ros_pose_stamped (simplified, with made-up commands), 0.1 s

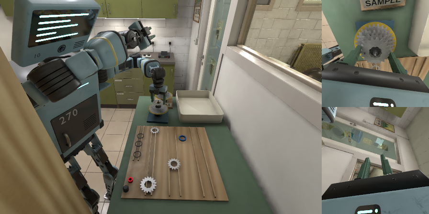R 322 356 579, 3 100 2, -54 0 84, 29. L 333 424 137, 0 1 -100, 100 7 0, 77. Base. Camera 715 -392 688, -34 76 -55, 91 41 1
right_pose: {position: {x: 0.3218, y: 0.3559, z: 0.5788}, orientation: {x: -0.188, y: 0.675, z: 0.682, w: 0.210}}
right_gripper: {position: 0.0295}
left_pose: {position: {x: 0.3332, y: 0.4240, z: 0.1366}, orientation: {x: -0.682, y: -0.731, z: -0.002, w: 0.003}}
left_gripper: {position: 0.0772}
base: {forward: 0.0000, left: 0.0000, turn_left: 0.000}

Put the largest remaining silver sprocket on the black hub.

right_pose: {position: {x: 0.3218, y: 0.3559, z: 0.5787}, orientation: {x: -0.188, y: 0.675, z: 0.682, w: 0.210}}
left_pose: {position: {x: 0.3327, y: 0.4227, z: 0.1341}, orientation: {x: -0.682, y: -0.731, z: -0.002, w: 0.003}}
left_gripper: {position: 0.0688}
